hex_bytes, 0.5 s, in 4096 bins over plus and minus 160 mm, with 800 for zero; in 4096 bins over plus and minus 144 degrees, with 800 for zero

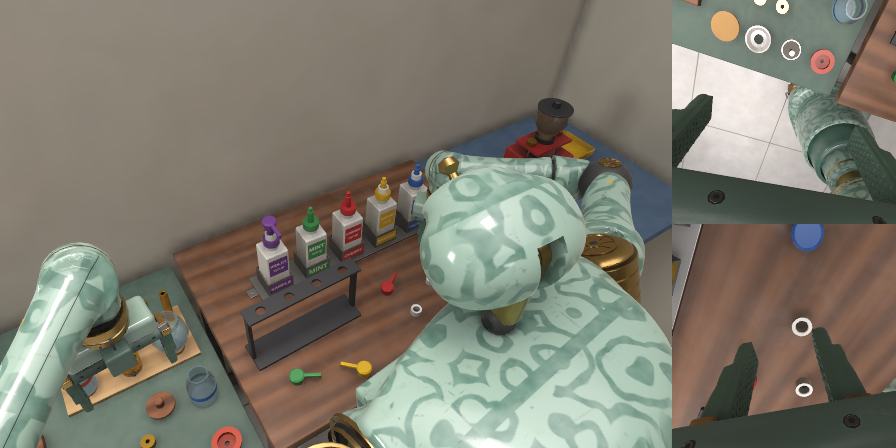R 239 879 827, 0 100 0, 95 0 -32, 45. L -273 664 361, 1 100 0, 79 0 61, 110. Base. Camera 993, 1 71 71, 100 -2 0

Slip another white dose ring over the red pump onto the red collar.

6E58929A07FE7FE7D896A800800800800800800000800800800
